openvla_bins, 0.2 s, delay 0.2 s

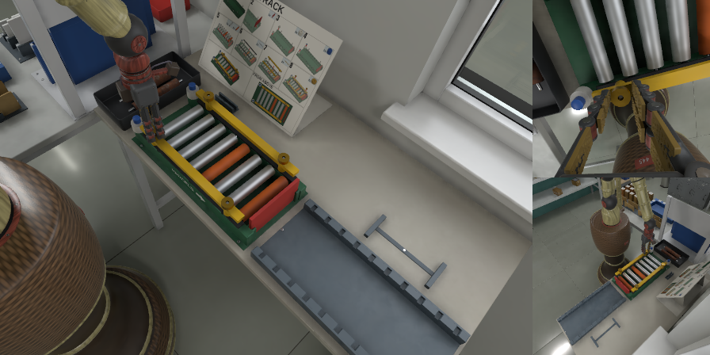R -291 -125 994, -6 55 83, 53 73 -44, 33. Camera 1694, 6 -55 -84

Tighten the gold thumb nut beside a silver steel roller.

128 128 128 123 176 202 43
